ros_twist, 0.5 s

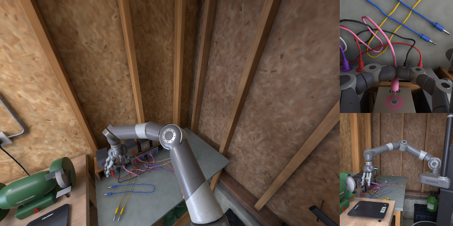R 574 424 140, -3 0 -100, -45 89 2, 0, tips 0 -13 158, 30 94 176, 0 8 161, -30 100 175. Base. Camera 31 147 846, 86 -9 -50, -11 -99 0

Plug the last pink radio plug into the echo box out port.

twist: {linear: {x: 0.008, y: 0.004, z: 0.018}, angular: {x: 0.07, y: -0.14, z: 0.04}}
gripper: {position: 0.000}
thumb: {thumb_x: 0.000, thumb_y: 0.000, thumb_z: 0.000}
index: {index_x: 0.000, index_y: 0.008, index_z: -0.002}
middle: {middle_x: 0.000, middle_y: 0.002, middle_z: 0.000}
ring: {ring_x: 0.000, ring_y: 0.002, ring_z: -0.003}
cmd_vel: {linear: {x: 0.000, y: 0.000}, angular: {z: 0.000}}
